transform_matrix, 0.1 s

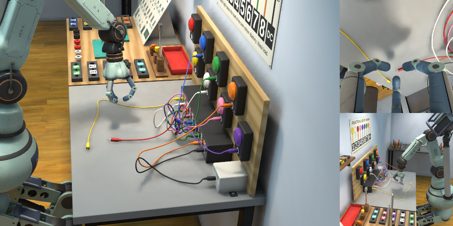R 343 53 96, 5 -27 -96, 43 -86 26, 29, tips 0 -23 133, 20 11 133, -20 11 132. Base. Camera 202 -1495 988, 18 84 -52, 98 -19 4
matrix: 0.900 0.434 0.046 0.343 0.429 -0.862 -0.270 0.053 -0.078 0.263 -0.962 0.096; gripper: 0.029; thumb: 0.000 -0.023 0.133; index: 0.020 0.011 0.133; middle: -0.020 0.011 0.132
base: 0.000 0.000 0.000

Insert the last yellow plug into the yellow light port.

matrix: 0.981 0.181 -0.072 0.305 0.160 -0.961 -0.227 0.016 -0.110 0.211 -0.971 0.088; gripper: 0.030; middle: -0.020 0.012 0.132
